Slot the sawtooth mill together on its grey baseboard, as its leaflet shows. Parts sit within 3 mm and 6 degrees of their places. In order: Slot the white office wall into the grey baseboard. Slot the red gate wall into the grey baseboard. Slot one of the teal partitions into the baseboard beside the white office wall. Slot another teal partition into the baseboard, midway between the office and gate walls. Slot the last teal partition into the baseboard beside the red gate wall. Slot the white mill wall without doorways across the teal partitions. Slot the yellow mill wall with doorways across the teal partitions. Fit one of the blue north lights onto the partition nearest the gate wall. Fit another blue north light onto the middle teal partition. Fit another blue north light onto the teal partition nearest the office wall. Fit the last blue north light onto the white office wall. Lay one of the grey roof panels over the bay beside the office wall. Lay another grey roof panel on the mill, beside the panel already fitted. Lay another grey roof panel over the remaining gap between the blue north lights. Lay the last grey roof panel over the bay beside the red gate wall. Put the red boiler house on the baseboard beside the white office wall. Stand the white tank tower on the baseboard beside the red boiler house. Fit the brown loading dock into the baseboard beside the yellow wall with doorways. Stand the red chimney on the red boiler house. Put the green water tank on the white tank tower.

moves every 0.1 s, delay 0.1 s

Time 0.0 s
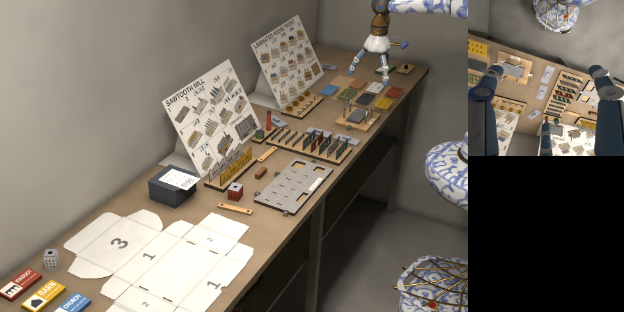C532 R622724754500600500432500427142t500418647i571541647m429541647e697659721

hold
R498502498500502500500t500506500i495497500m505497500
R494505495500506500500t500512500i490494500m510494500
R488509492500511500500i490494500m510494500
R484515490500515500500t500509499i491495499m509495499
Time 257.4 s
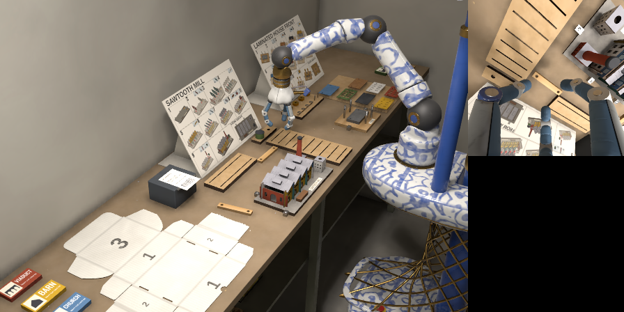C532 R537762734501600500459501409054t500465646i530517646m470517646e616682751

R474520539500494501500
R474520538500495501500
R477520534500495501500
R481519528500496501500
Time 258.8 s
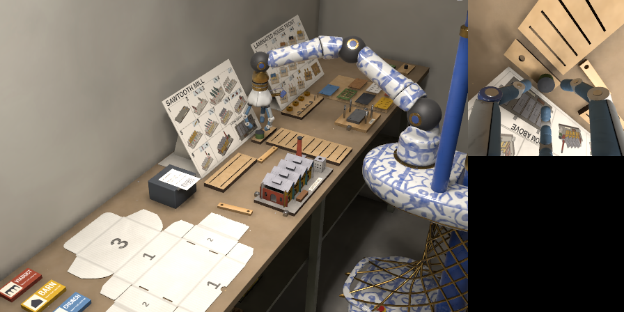C532 R521778759500600499472499404054t500465646i530517646m470517646e602703758

R500516499
R500520500t500504500i496498500
R500519500t500504500i496498500m504498500
R500514500t500504500i496498500m504498500
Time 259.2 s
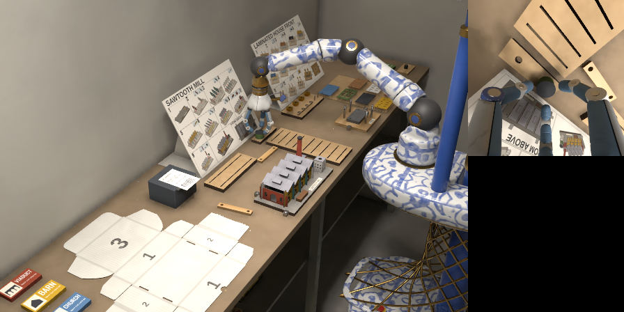C532 R521784758500600499472499404046t500469646i527516646m473515646e601706759

R500507500t500504500i496498500
Rt500504500i496498500m504498500
R500500500t500504500i496498500
Rt500504500i496498500m503498500
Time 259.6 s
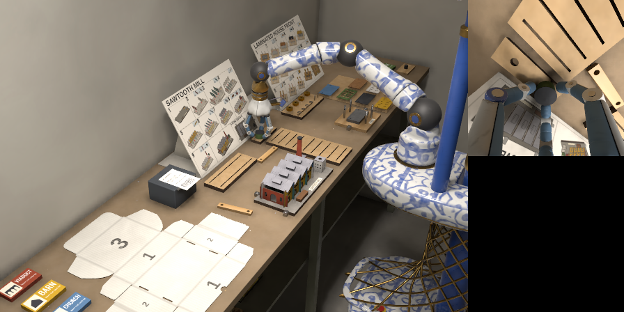C532 R521787758500600499472499404038t500473646i523513646m477513646e601707760

Rt500504500i496498500m503498500
Rt500499500i501500500m503498500
Ri501500500m504498500
Rt500502499i497498498m502499499
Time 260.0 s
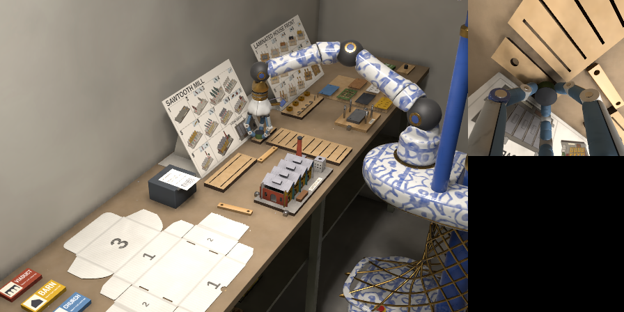C532 R521787758500600499472499404032t500475647i521513647m480511646e601707760

Rt500508497i490494496m507496496
Rt500511496i486492494m510494494
Ri488493495m510494495
R500499500
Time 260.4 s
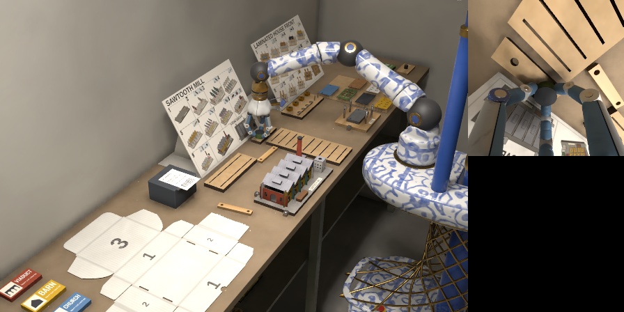C532 R521787758500600499472499404029t500476646i519512646m482510645e601707760

R500494500
R501487500
R504481496
R508477491
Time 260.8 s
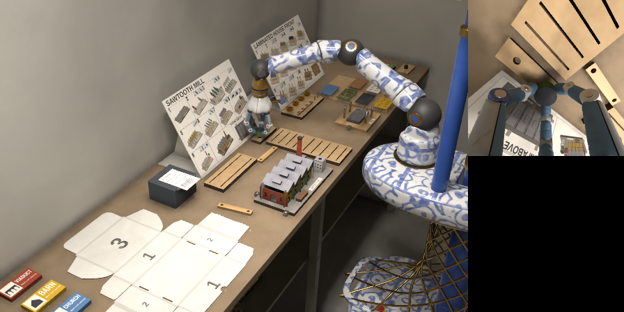C532 R521784758500600499472499404029t500476646i519512646m482510645e601706759

R517474481
R525473472
R530475466500500499500t500510497i488492495m510494496e523470496
R531478463t500512496i487492494m512493495e523472495
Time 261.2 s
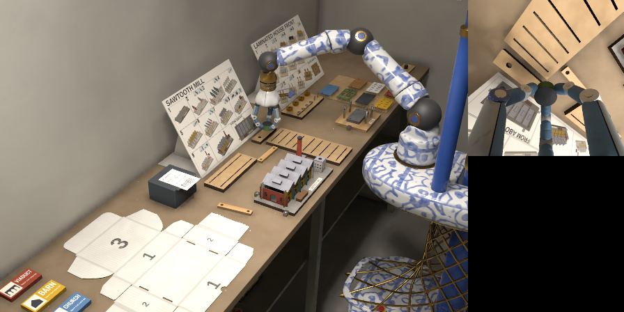C532 R531771747500600500472500404029t500476646i519512646m482510645e610692757

R532481463t500513495i485491493m513492494e524472492
R533482462i484490492m514492493e524473489
R533482462
R533482462
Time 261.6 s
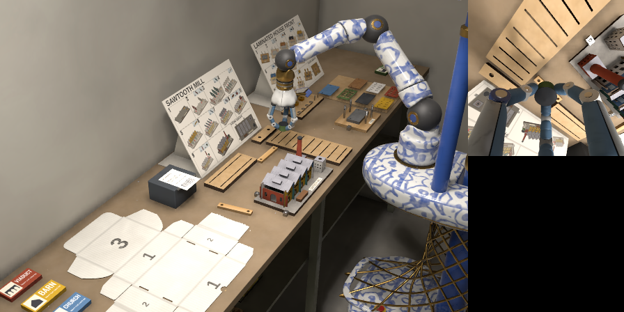C532 R543764733499600500472500404028t500477646i519512646m482510646e618683754

R533483461
R533484461
R534488461e522482483
R534494461e519485484
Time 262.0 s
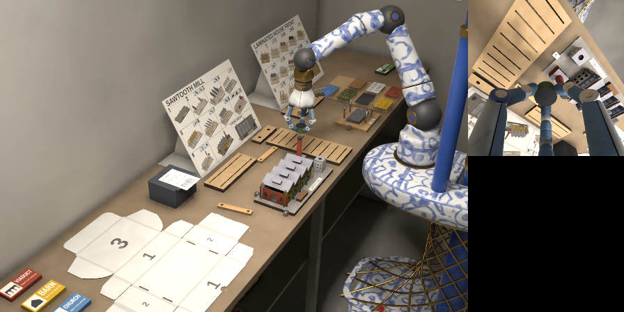C532 R557757717499600500472500404028t500477646i519512646m482510645e629672746

R532508464
R527521469
R518529480
R509530490
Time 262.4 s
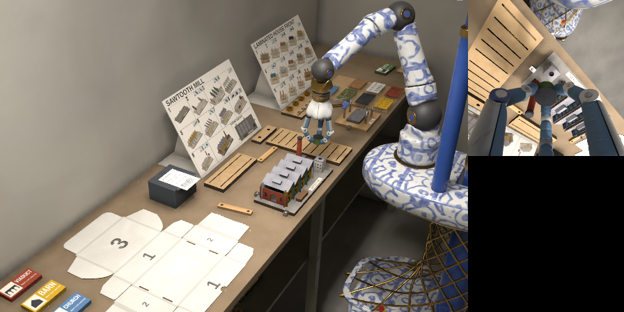C532 R570764702500600500472500404028t500477646i519512646m482510645e634666739

R503524496
R500515499
R500508500t500511495i487491494m512493494
Rt500509496i490493495m509495496
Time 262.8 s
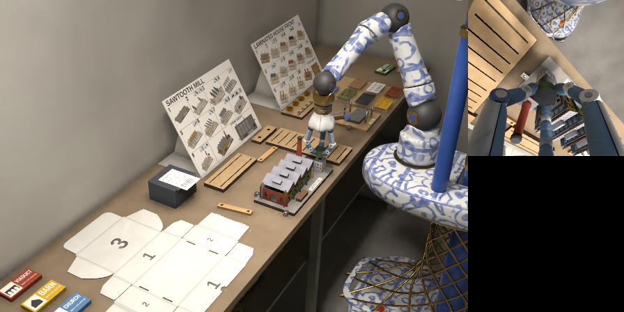C532 R571771701500600499472499404028t500477646i519512646m482510645e630668739

hold
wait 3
R499499500
hold
hold
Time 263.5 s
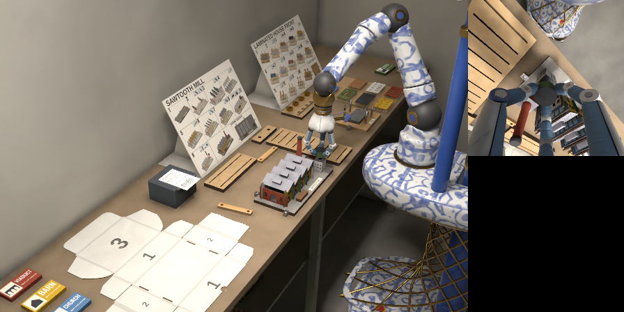C532 R571772701500600499472499404029t500477646i519512646m482511646e630668739

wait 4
R502500500500500501500
R503501500500500502500
R502502500
R500503500
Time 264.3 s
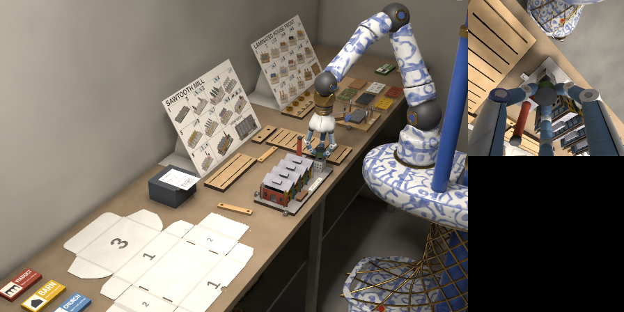C532 R571772701499600499472499404029t500477646i519512646m482511646e631667739

R500503500
R500503500
R500504500
R500504500
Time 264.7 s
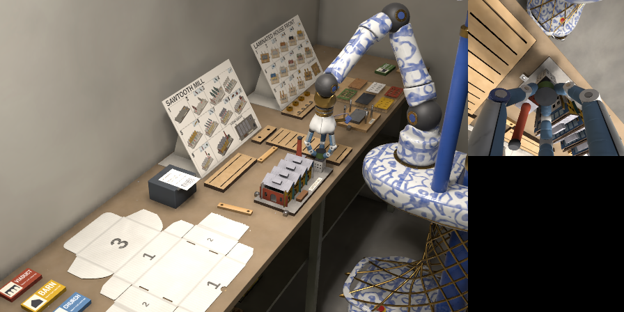C532 R571773701498600499472499404029t500477646i519512646m482511646e630667739

R501504501
R501503501
R500503500
R499502499
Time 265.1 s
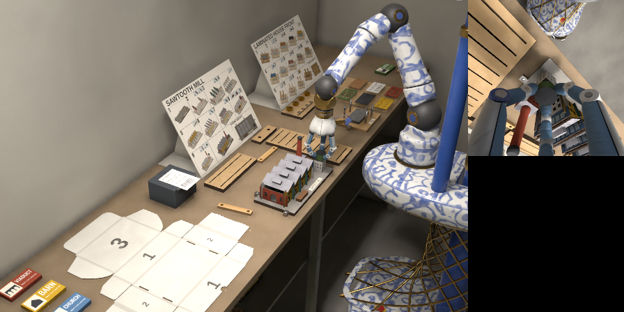C532 R572775701499600499472499404029t500477646i519512646m482511646e629668739

R500501500
hold
R500501500
Rt499511496i488492495m511493496
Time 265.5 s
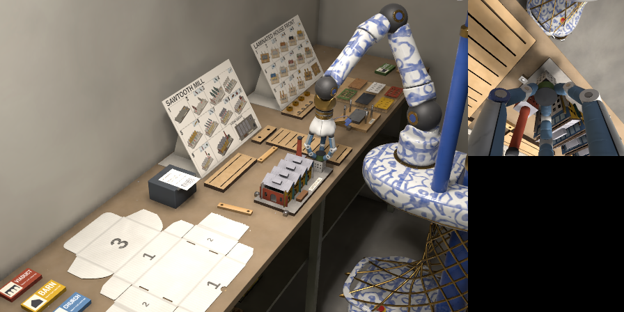C532 R572775701499600499472499404029t500477646i519512646m482511646e629668739

Rt499512495i486491493m512492494
Rt499514494i484490492m514491493
Rt499513494
Rt499513494
Rt499513495
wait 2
R500500500t500507498i492495497m507496497
Rt500500499i499500500m501500500
Rt500499500i501500500m499500500
R500500500t500499500i501501500m499501500
Rt500498500i502501500m498501500
Rt500498500i502501500m498501500
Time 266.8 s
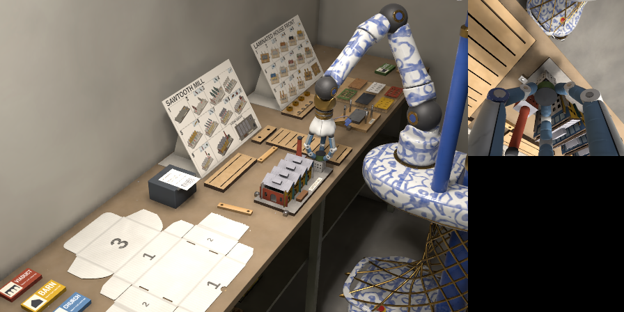C532 R571775701499600499472499404033t500475646i521513646m480512646e629668739

Rt500493500i506503500m493504500
Rt500494500
Ri505502500
hold
R500498501t500497500i504501500m497502500
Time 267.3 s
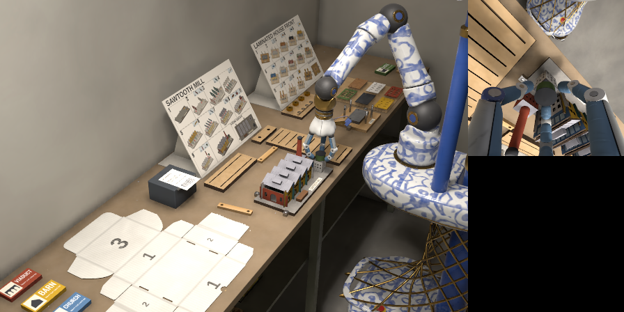C532 R571775701499600499472499404046t500468646i526516646m474515646e629668739

R500491500t500492500i508504500m492504500
R500483500t500487500i512506500m488507500
R501477500t500484500i515508500m485509500e513495499
R501473499t500486500i513507500m487508500e515494499
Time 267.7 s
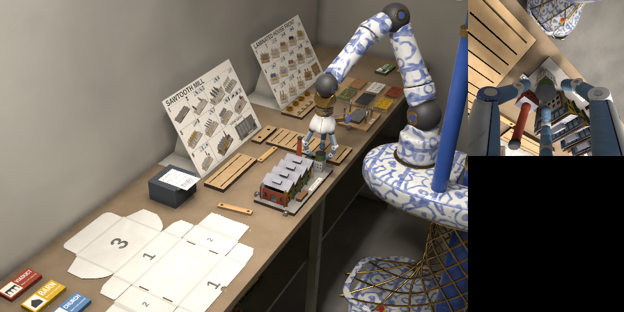C532 R571772701498600499472499404061t500461646i533519647m467519646e631667739

R502465498m491505500e519493496
R504457496e522492495
R506453494e521493496
R506455493
